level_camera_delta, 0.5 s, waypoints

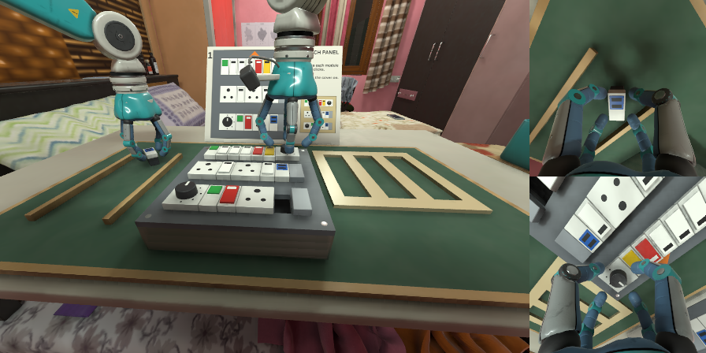R 44 118 340, 0 100 0, 5 0 100, 51, tips 0 -32 123, 33 0 123, 0 32 123, -32 0 123. L -267 169 413, -1 100 -1, 12 1 99, 45, tips 0 29 123, 29 0 123, 0 -29 123, -29 0 123. Camera 208, 0 50 87, 100 0 0

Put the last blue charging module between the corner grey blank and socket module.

R499492501501432500480t500510500i489500500m500490500r508500500 L500502500500500500473t500492500i490500499m500510499r510500499
